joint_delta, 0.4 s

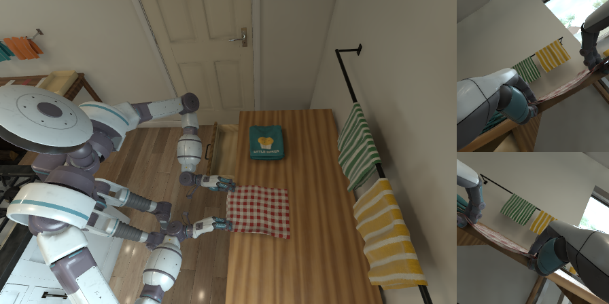R joints 72 47 -102 122 -57 -82 109, 596 -77 785, 80 10 -58, 58 5 81, 4, tips 22 48 152, 30 72 154, 6 73 154. L joints 79 51 -112 122 -58 -86 116, 595 126 782, 82 -9 -56, -56 4 -83, 3, tips 22 -51 150, 29 -74 154, 6 -75 153. Torso joints 435. Base. Camera 759 -404 1886, -15 57 -81, 99 9 -12

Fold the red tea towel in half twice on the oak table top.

R502499490498483489503496t502517495i499488496m500494498 L495499499500489494500497t501491497i500511497m500505499 B500500500
